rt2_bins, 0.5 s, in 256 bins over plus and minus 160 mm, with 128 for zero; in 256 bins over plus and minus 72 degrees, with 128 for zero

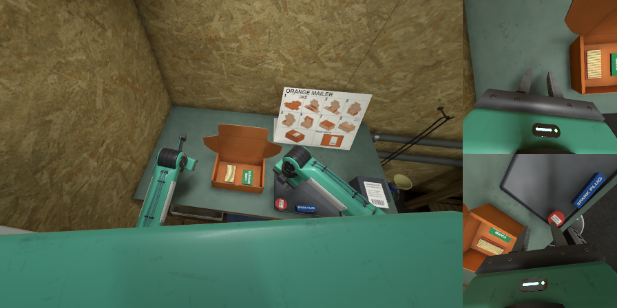R 423 -241 118, 0 0 -100, -79 -62 1, 45. L 545 166 135, 46 -9 -88, -40 -91 -12, 31. Base. Head -3 58. Camera 123 -5 851, 53 -3 -85, -5 -100 0

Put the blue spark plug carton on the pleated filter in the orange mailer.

0 77 55 104 128 128 71 170 128 128 128 128 128 128 182 128 128 128 128 128
